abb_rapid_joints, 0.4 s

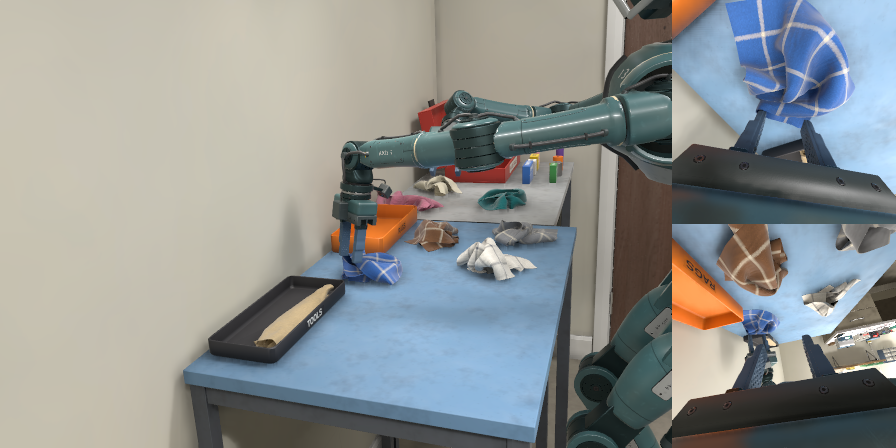R joints 61 41 -54 90 107 -72 -52, 506 -90 177, 0 77 -64, -100 0 0, 50. L joints 82 17 -93 46 78 -80 -99, 641 203 56, 11 13 -98, -77 64 0, 50. Torso joints 373. Base. Camera 124 1398 499, 40 -87 -28, -92 -40 -7
T_ROB_R: MoveAbsJ [61.3,41.1,-54.3,90.1,106.8,-72.3,-51.9], vmax, fine, tool0;
T_ROB_R: g_MoveTo 50.1;
T_ROB_L: MoveAbsJ [82.4,17.2,-92.9,45.9,78.4,-79.5,-99.0], vmax, fine, tool0;
T_ROB_L: g_MoveTo 49.5;
Set_torso [372.9];
Set_base [0.0,0.0,0.0];

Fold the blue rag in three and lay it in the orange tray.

T_ROB_L: MoveAbsJ [80.0,15.8,-92.8,43.1,77.5,-77.2,-100.0], vmax, fine, tool0;
Set_base [0.0,0.2,0.0];
